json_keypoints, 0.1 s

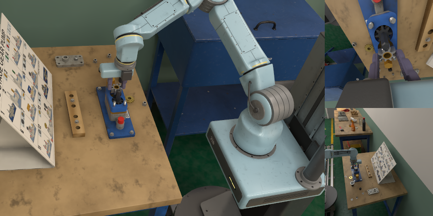R 488 -227 109, 0 0 -100, 100 1 0, 36. Camera 821 788 1071, -32 -65 -69, -94 28 17
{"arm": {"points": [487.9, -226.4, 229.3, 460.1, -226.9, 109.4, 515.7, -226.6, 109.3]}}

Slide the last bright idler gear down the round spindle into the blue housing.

{"arm": {"points": [487.9, -226.4, 226.3, 477.8, -226.8, 106.3, 497.9, -226.7, 106.3]}}
